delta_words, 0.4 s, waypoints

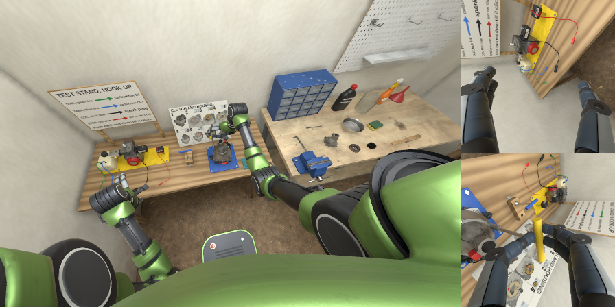R -106 691 556, -81 59 7, -59 -81 5, 8, tips 0 -12 144, 12 13 146, -12 13 146. L -458 686 234, -46 65 61, 39 76 -51, 126, tips 0 75 145, 12 -74 147, -12 -74 147. Base. Head -12 58. Camera 1834, 0 85 53, 100 0 0

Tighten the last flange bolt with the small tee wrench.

R left 13 away 1 cw 48 close 8t500525486i500479491m500480491 L left 1 tipaway 0 B500500500
